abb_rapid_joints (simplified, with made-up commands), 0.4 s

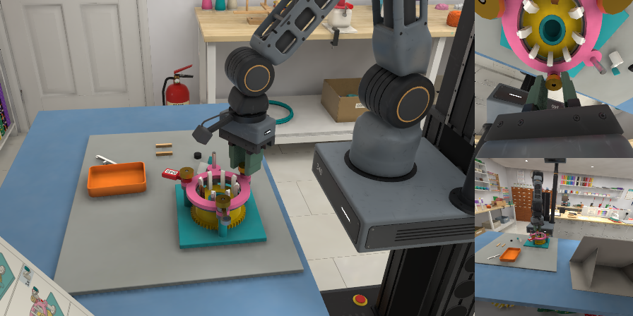R joints -12 7 130 0 43 -27, 381 66 111, 0 -1 -100, 62 -78 0, 27. Torso joints 510. Base. Camera 529 799 573, -15 -84 -52, -99 16 3
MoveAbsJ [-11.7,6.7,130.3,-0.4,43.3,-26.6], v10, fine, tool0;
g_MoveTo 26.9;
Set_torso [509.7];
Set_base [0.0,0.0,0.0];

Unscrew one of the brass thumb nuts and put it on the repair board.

MoveAbsJ [-11.7,6.8,130.2,-0.4,43.5,-83.5], v10, fine, tool0;
g_MoveTo 0.3;
